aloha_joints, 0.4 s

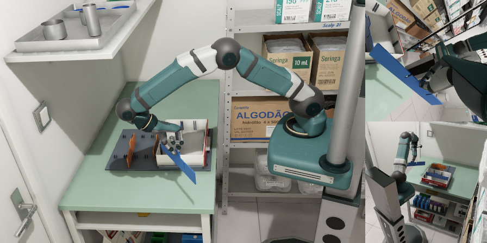R joints -32 47 74 105 158, 447 243 195, -27 10 -96, -64 -76 11, 0, tips 15 40 124, 17 52 125, 7 45 63. Torso joints 709. Base. Camera -49 1082 920, 41 -75 -53, -90 -43 -8
[-0.562, 0.821, 1.289, 1.826, 2.755, 0.00, 0.015, 0.040, 0.124, 0.017, 0.052, 0.125, 0.007, 0.045, 0.063, 0.709, 0.000, 0.000, 0.000]

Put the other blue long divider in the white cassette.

[-0.580, 0.863, 1.293, 1.842, 2.844, 0.00, 0.016, 0.052, 0.119, 0.019, 0.041, 0.120, 0.007, 0.045, 0.062, 0.709, 0.000, 0.000, 0.000]
